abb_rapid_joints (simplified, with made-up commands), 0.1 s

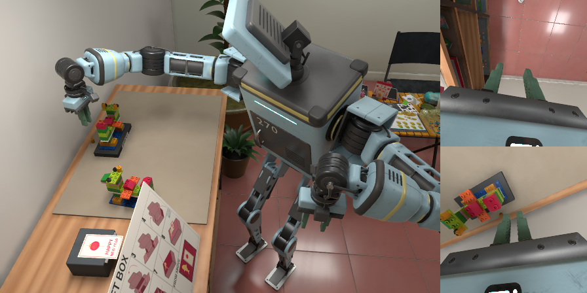R joints 116 57 -80 58 84 -103 62, 558 -542 197, 0 0 -100, 88 48 0, 14. L joints 122 71 -81 134 105 -101 98, 340 301 203, 0 0 -100, -56 83 0, 40. Torso joints 444. Base. Camera 885 479 963, -52 -52 -68, -71 70 1
T_ROB_R: MoveAbsJ [116.2,56.9,-79.6,57.9,84.4,-102.7,62.0], v10, fine, tool0;
T_ROB_R: g_MoveTo 13.6;
T_ROB_L: MoveAbsJ [121.5,71.5,-80.9,134.0,104.9,-100.8,98.0], v10, fine, tool0;
T_ROB_L: g_MoveTo 39.7;
Set_torso [444.2];
Set_base [0.0,0.0,0.0];

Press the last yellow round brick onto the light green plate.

T_ROB_R: MoveAbsJ [116.9,56.5,-79.5,47.4,81.4,-102.0,46.2], v500, fine, tool0;
T_ROB_L: g_MoveTo 39.1;
Set_base [0.1,0.1,0.0];
